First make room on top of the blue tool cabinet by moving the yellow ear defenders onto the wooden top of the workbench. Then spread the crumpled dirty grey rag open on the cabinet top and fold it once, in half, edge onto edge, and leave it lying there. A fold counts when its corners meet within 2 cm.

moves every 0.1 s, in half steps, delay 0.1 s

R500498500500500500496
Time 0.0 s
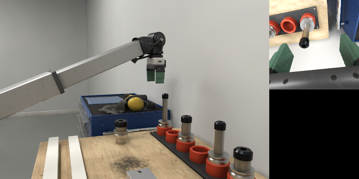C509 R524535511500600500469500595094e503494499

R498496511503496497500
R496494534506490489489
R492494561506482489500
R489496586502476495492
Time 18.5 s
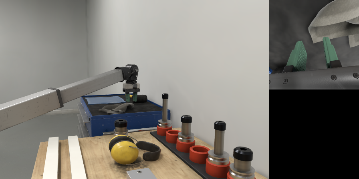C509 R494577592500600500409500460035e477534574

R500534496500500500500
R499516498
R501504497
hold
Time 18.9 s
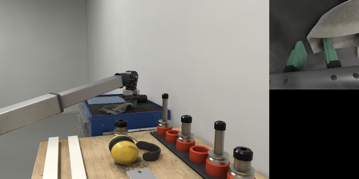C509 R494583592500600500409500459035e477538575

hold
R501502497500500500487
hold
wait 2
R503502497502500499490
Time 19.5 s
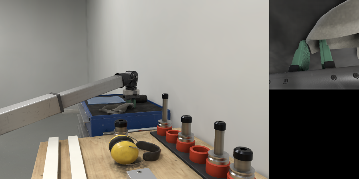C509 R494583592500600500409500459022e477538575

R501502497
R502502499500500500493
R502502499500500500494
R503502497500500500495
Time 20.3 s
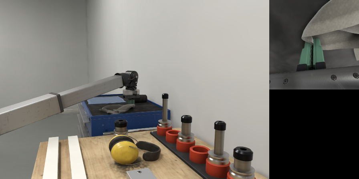C509 R494583593500600500409500459003e477537575

R513430512500510500500
R517416517502512499500
R528426528504516499500
R538454537507520497500
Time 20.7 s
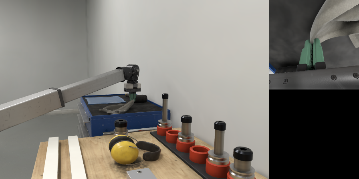C509 R498568597501600501405501468003e481524579

R543484543516522492500
R539506540523522487500
R536524537525518486500
R535534534523514489500
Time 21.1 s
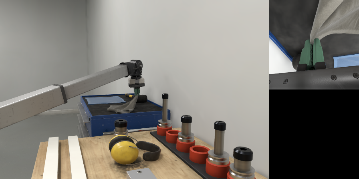C509 R506568606509599513402511483003e485525582

R531542531522512489500
R528544528519512493500
R523540525517510493500
R519532521513508495500
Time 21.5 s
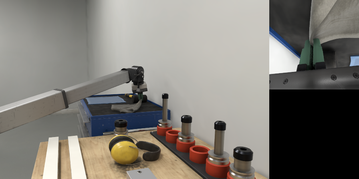C509 R511577612515596524402517492003e487535582

R511520511507504497500
hold
hold
hold
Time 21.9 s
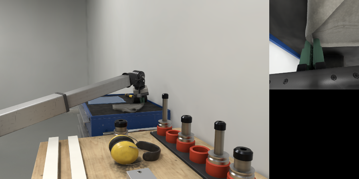C509 R513581614517594528402519495002e487538582

hold
hold
R500496496
hold
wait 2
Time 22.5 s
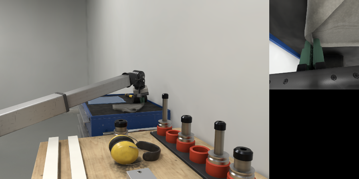C509 R513581614517594528402519495003e487538582

R501496497500502500521
hold
hold
hold
R499494496
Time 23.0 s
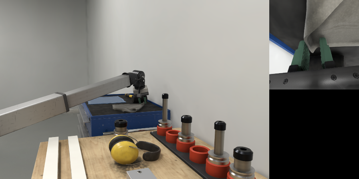C509 R513580614517594528402519496023e487538582

R493480488499498503500
R482466475493498505500
R456464459490498506500
R433470449486496508505
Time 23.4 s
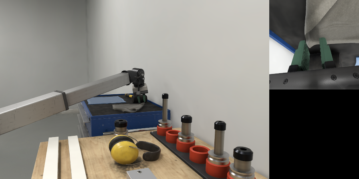C509 R509576609515596524402516494024e484533580

R417478442484496508500
R413482442484496508504
R410488441485496510500
R410488439485496510503
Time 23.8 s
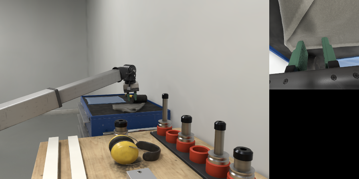C509 R489572596507599513401508489034e470528573

R408488439485498510500
R409490443484498508500
R420506450486496508500
R436526456488496507500
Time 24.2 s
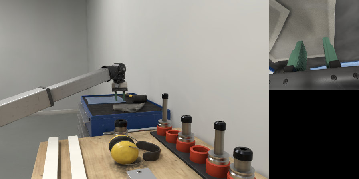C509 R471573585502600502401502487034e455528566

R464544473
R487548488
R501542497
R502530499
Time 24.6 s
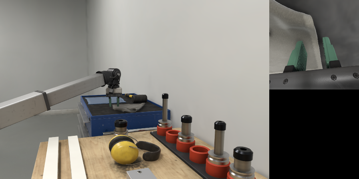C509 R468581582500600500401500486034e451537564

R502514499
hold
hold
R501502497501500502490
R501502497501500502478
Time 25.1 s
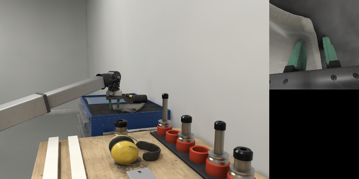C509 R468583582500600500401500486034e452538564

hold
R500502500500500500474
hold
R501502497
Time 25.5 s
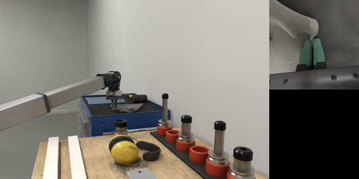C509 R468583582500600500401500486004e452538564

R501502497
R500498500
R501484502
R501464502
R503440501
